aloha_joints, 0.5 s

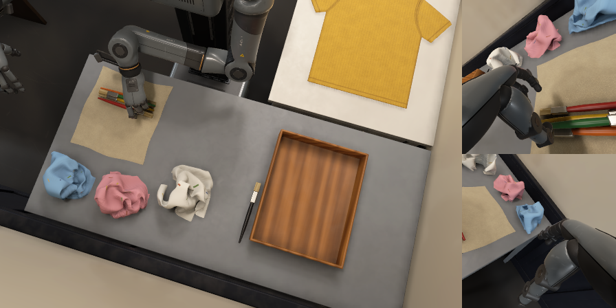R joints -19 39 28 132 64 -85 -17, 407 -409 202, 0 0 -100, 91 42 0, 96, tips 17 -13 122, 29 106 123, 6 107 125, -18 107 121. L joints 19 8 -76 106 -17 -111 99, 362 -73 74, 0 0 -100, -91 -41 0, 39, tips 17 -9 117, 27 -85 120, 6 -44 75, -13 -40 66. Torso joints 720. Base. Camera 647 347 1165, -19 -6 -98, -30 95 0
[0.331, 0.133, -1.331, 1.852, -0.304, -1.933, 1.725, 0.41, 0.017, -0.009, 0.117, 0.027, -0.085, 0.120, 0.006, -0.044, 0.075, -0.013, -0.040, 0.066, -0.326, 0.674, 0.486, 2.307, 1.114, -1.486, -0.300, 1.00, 0.017, -0.013, 0.122, 0.029, 0.106, 0.123, 0.006, 0.107, 0.125, -0.018, 0.107, 0.121, 0.720, 0.000, 0.000, 0.000]

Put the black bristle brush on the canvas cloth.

[0.241, 0.351, -1.150, 2.080, -0.304, -1.999, 1.707, 0.73, 0.017, 0.012, 0.122, 0.029, -0.105, 0.124, 0.006, -0.044, 0.074, -0.013, -0.040, 0.067, -0.326, 0.675, 0.487, 2.307, 1.114, -1.488, -0.299, 1.00, 0.017, -0.013, 0.122, 0.029, 0.106, 0.124, 0.006, 0.107, 0.125, -0.018, 0.107, 0.121, 0.719, 0.000, 0.000, 0.000]
